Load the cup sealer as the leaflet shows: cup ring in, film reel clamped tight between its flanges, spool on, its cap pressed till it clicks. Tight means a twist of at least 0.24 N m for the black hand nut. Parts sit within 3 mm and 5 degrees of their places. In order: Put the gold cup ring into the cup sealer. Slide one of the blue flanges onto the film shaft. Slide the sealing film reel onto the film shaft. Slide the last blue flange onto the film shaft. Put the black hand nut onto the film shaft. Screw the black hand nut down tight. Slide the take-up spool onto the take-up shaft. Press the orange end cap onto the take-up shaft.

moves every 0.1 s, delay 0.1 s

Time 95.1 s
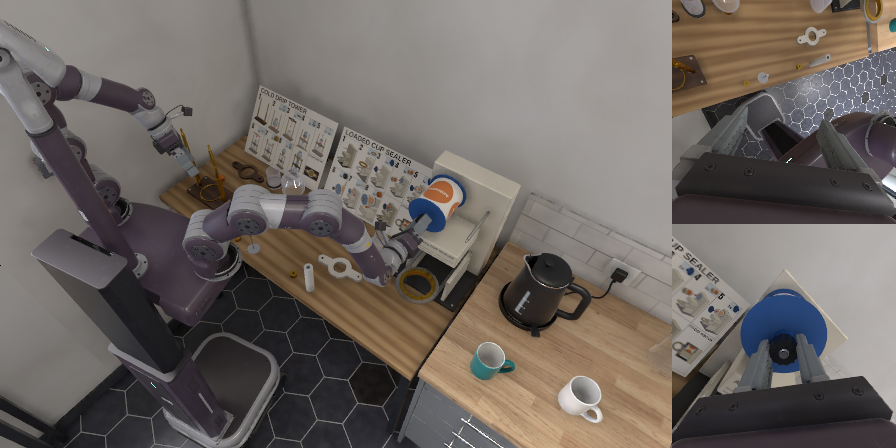C550 R565750463562500578551424460034e493692418 L394730498540590486538470412094e335637462

hold
hold
R499498498501500501514
hold
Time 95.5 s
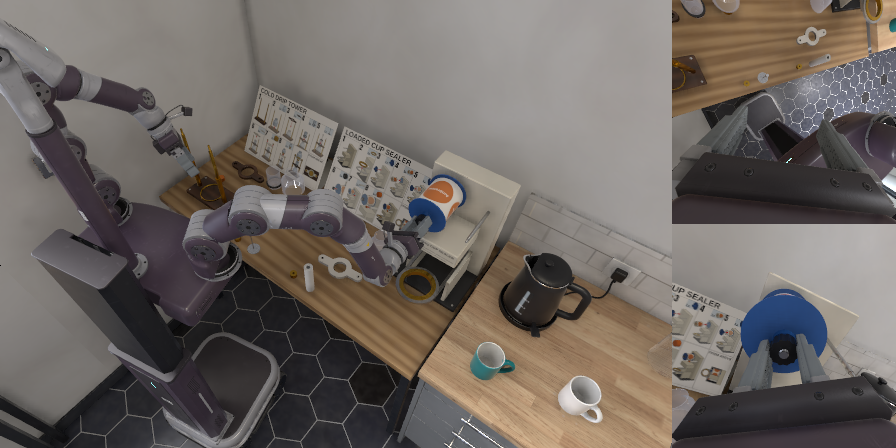C550 R565750463562500578564443449034e493692418 L394730498540590486538470412094e335637462

R499499498500500500500
R498499500491500489500
R498499501478500472500
R498498501469500461500
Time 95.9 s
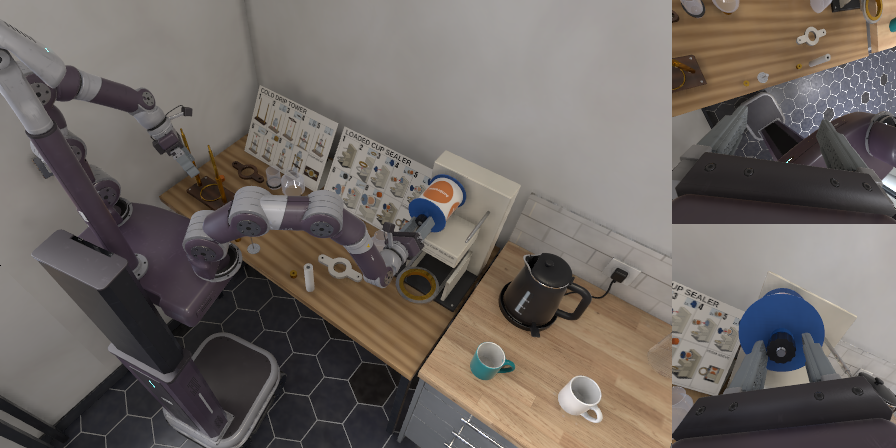C550 R566750462562500578561437452048e493691418 L394730497540590486538470412094e336637462

R499498500467500457500
R499499499467500457500
R499500499466500457500
R499499500466500458500
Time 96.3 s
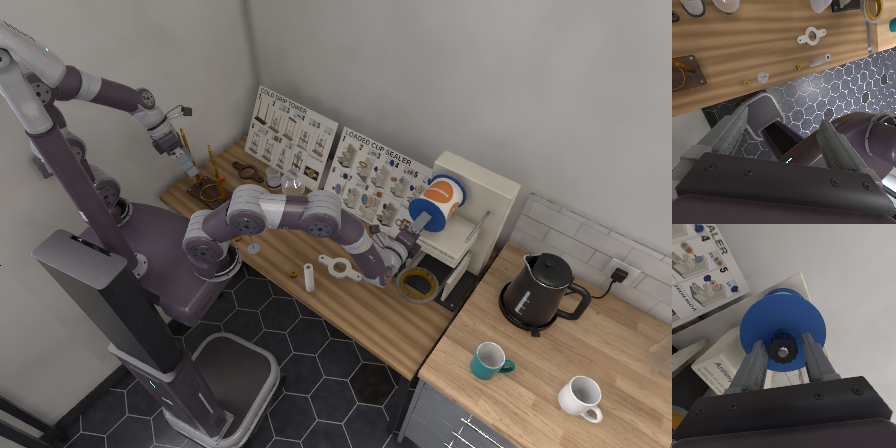C550 R566750463562500578510401492048e492692418 L394730497541590486538470412094e335637462

R498498500466500458500
R498498500467500458500
R499498500467500457500
R499499500466500457500
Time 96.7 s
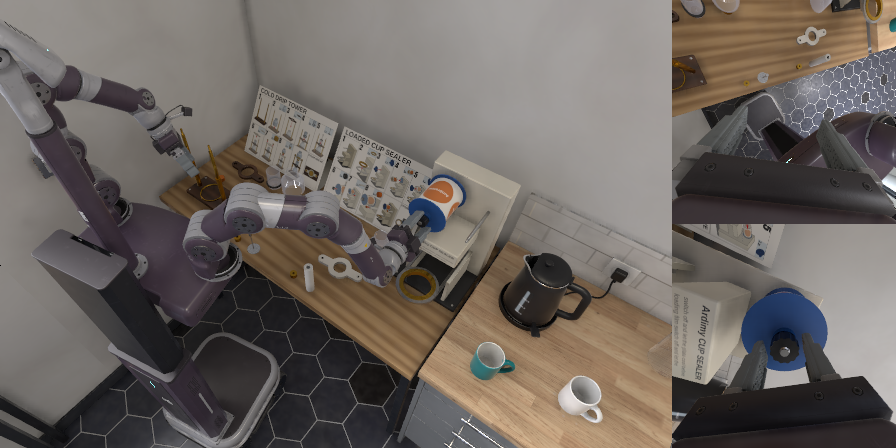C550 R565750463562500578451422539048e491693418 L394730497540590486538470412094e335637462

R498499500466500457500
R498499500466500458500
R499499500466500457500
R499499500466500457500e494506500 Le501500500
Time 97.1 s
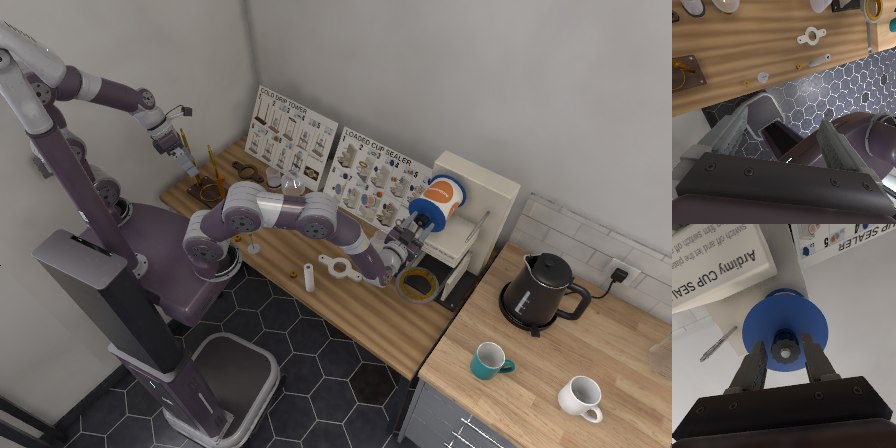C550 R565750463562500578422491562048e490694418 L394730497540590486538470412094e335637462

R498499500467500458500
R498498500467500458500
R498499500466500457500
R499499500466500457500
